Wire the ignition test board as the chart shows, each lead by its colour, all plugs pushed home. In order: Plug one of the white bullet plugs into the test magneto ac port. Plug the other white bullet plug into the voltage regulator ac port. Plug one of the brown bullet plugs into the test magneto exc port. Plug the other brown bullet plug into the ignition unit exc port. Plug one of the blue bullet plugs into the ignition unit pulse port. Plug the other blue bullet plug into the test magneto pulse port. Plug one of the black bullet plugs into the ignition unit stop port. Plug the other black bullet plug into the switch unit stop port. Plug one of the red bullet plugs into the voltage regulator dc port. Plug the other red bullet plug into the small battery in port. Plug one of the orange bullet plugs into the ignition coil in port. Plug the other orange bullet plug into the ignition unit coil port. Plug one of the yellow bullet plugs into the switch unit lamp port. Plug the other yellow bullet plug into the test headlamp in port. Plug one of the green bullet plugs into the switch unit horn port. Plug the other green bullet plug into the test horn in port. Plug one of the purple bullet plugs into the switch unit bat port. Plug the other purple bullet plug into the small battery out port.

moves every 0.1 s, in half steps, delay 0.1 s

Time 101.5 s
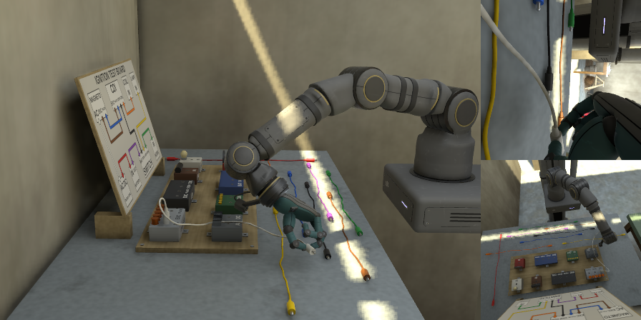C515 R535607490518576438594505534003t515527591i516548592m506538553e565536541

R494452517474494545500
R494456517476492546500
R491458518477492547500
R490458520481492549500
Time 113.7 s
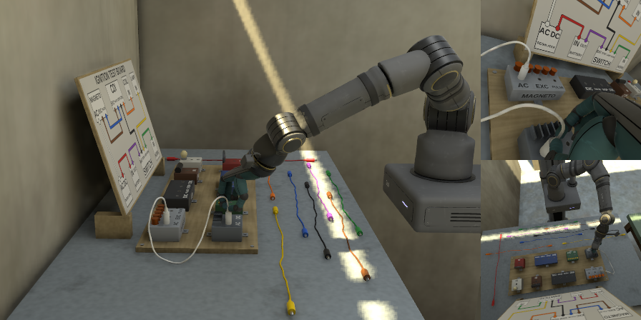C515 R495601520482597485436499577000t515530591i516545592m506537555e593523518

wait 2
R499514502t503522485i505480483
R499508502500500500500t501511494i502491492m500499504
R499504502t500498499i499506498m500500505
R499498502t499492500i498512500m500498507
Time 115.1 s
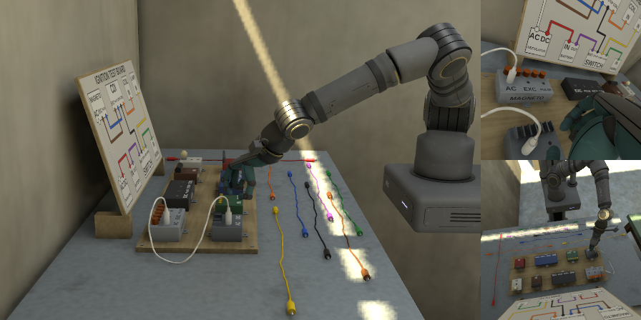C515 R499593523481597485436499577013t514522590i514557591m506537562e598516520

R515402514
R510418511
R506446509
hold
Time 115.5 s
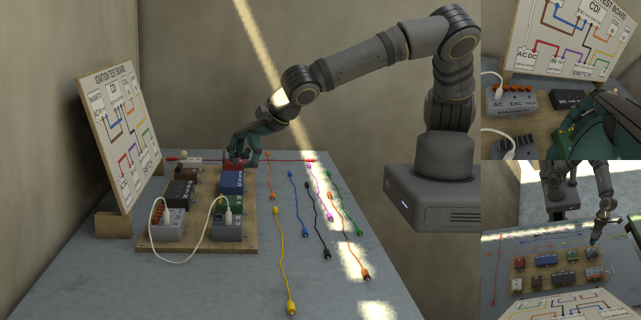C515 R502577525481597485436499577013t514522590i514557591m506537562e603508524

hold
hold
hold
B500501500
B501507500
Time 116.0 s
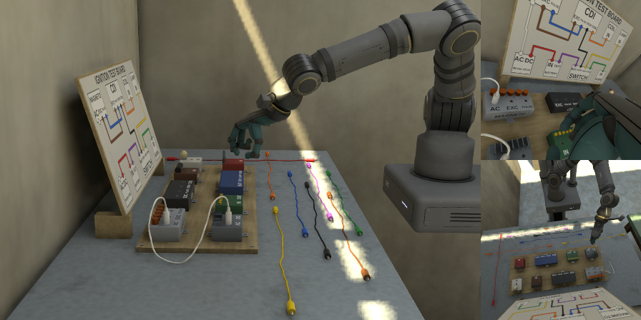C515 R502573526482597485436499577013t514522590i514557591m506537562e604506526

B503519500
B505533500
B507546500
B508557500
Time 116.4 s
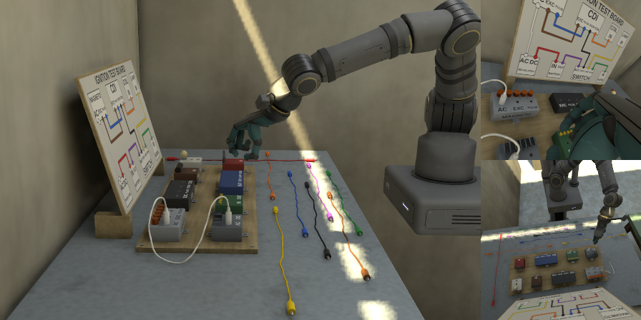C515 R501573520481597485436500577013t514522590i514557591m506537562e603506519

B509564500
B509567500
B510567500
B509564499
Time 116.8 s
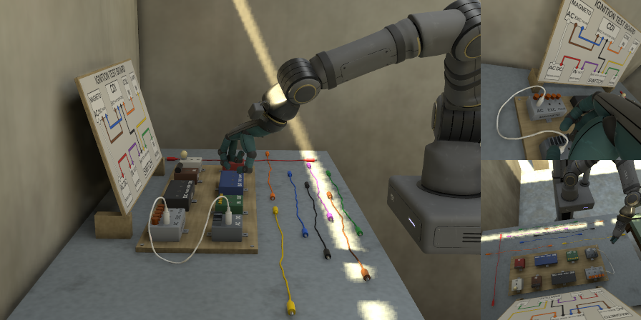C515 R498573495482597485436499577013t514522590i514557591m506537562e600506495

B508557499
B507548500
B505536500
R500498504 B503522500
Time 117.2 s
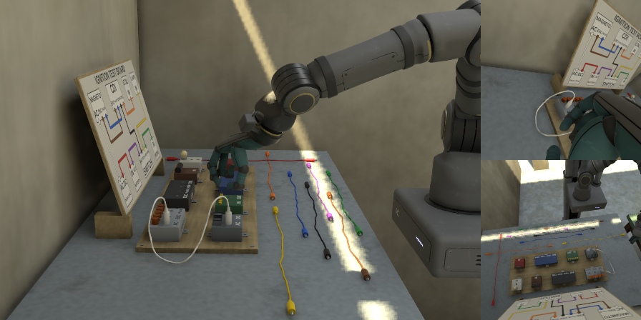C515 R495573474482597486436499577013t514522590i514557591m506537562e596506472

hold
hold
hold
hold
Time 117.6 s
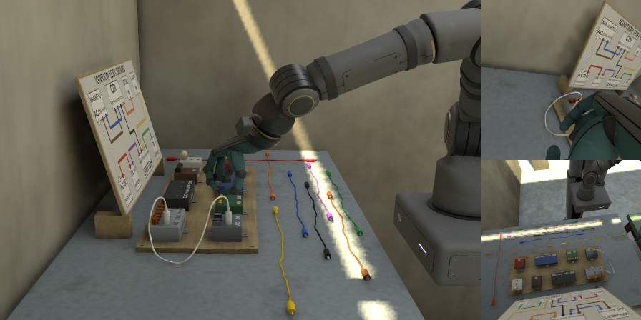C515 R494573467481597485436499577013t514522590i514557591m506537562e596506466

hold
hold
hold
R514504530504498498500
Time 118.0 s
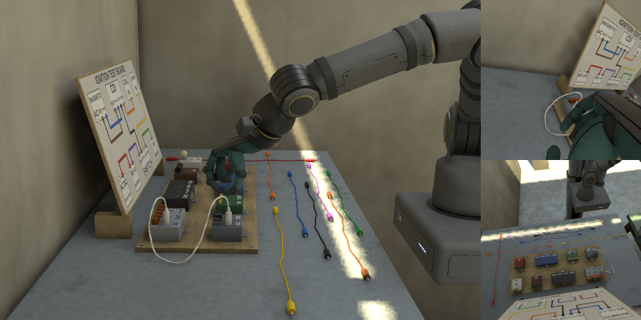C515 R494573467482597485436499577013t514522590i514557591m506537562e596506466

R530508561509494494500
R547512598516488489500
R559514620522482483500
R565516633527478479500
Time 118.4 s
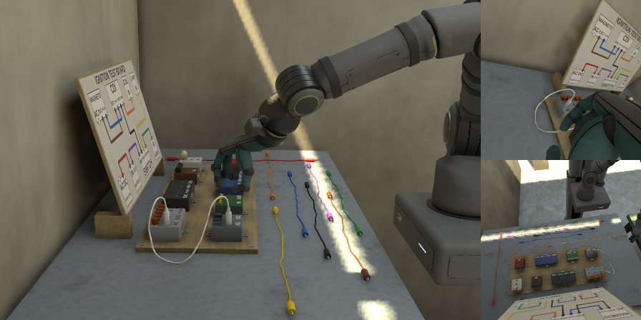C515 R498574475485598490433498574013t514522590i514557591m506537562e598504468

R569518638527474477500
R570518639528474475500
R572520640526472474500
R570520639525472476500
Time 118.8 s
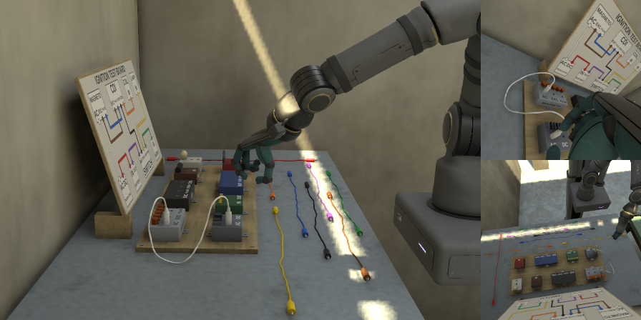C515 R508577497497600502424496565013t514522590i514557591m506537562e602497476

R569520641523470475500
R566520642522468476500
R564520642521466478500
R557522645522466481500
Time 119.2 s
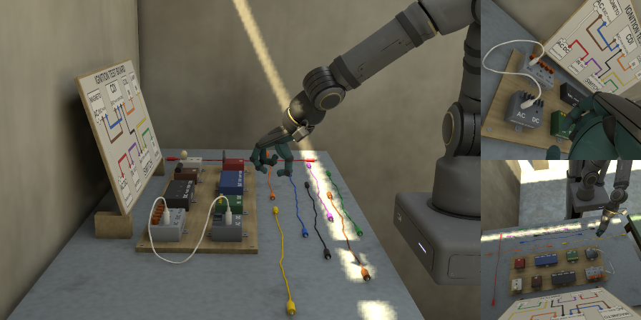C515 R519580518508599515414499551013t514522590i514557591m506537562e604492486

R552522646522464481500
R547520650522464483500
R544520651523464486500
R548518652524466489500
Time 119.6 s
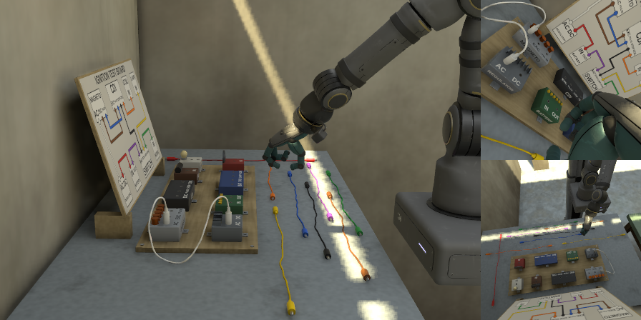C515 R527583541513595528406503534013t514522590i514557591m506537562e604489497

R552518649523468493500
R559516646527470496500
R565518643527472498500e447512509
R572520640529474499500
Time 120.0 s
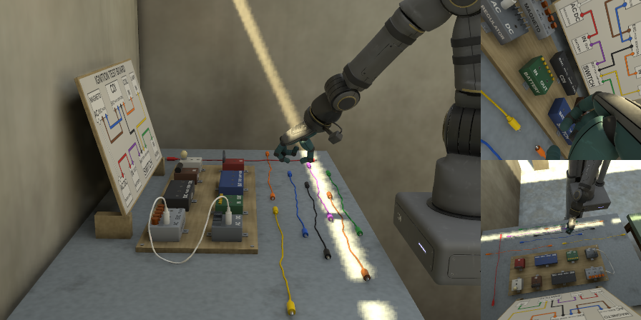C515 R535585564510590542402503518013t514522590i514557591m506537562e602489505

R577524636531476500500
R581532634533478500500
R581542630535480501500
R581560615537482502500
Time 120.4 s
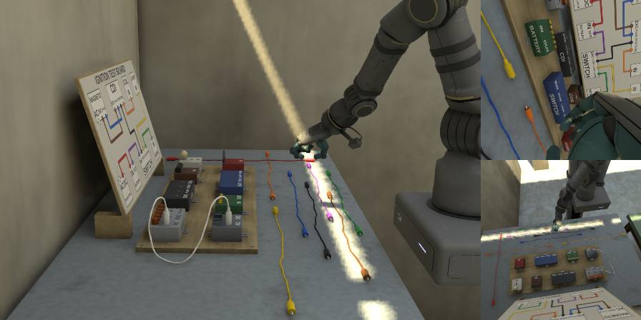C515 R546589585504582557400501505013t514522590i514557591m506537562e588493504

R579580595538484503500
R571600559537488502500
R562610525532492502500
R544594505
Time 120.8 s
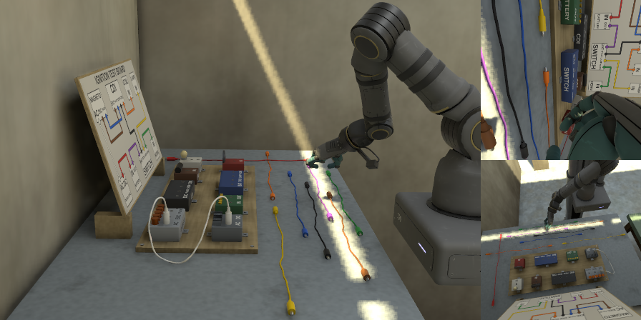C515 R557600599497570571400500497013t514522590i514557591m506537562e566508515

R528570497
R513540499
hold
hold
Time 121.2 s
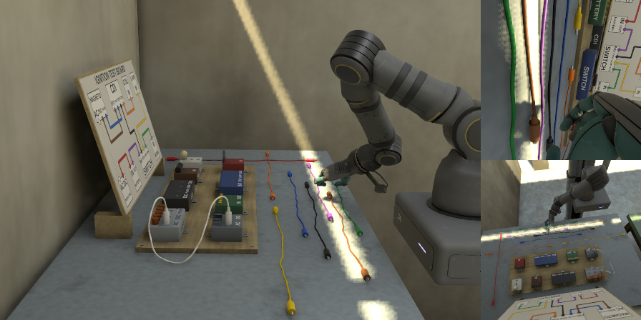C515 R561611599496565576400500495013t514522590i514557591m506537562e558521522

hold
hold
R498508499503502499500
R498518496503504499500
R498526496503506499500
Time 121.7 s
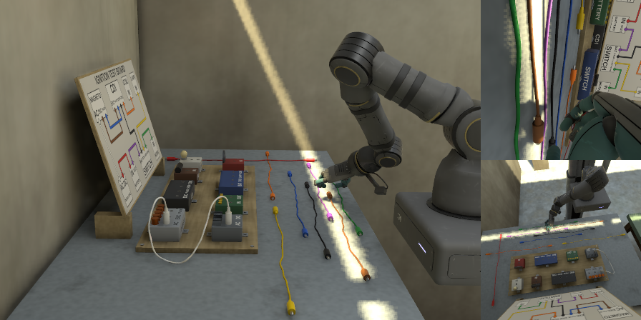C515 R561612599497565576400500496013t514522590i514557591m506537562e558522523

R498528496503506499500e485526498
R498526499e487526499
R498522499
R500516500500502500500
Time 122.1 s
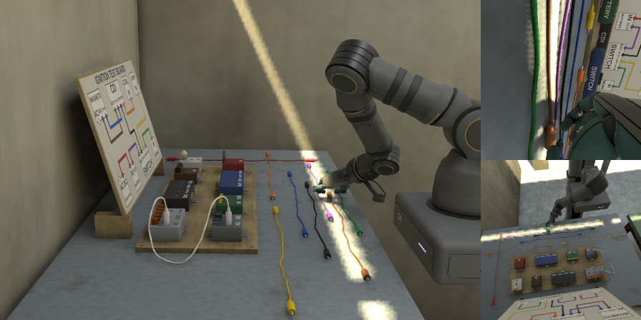C515 R561616599499563577400500499013t514522590i514557591m506537562e556525523

R500512500
hold
hold
hold
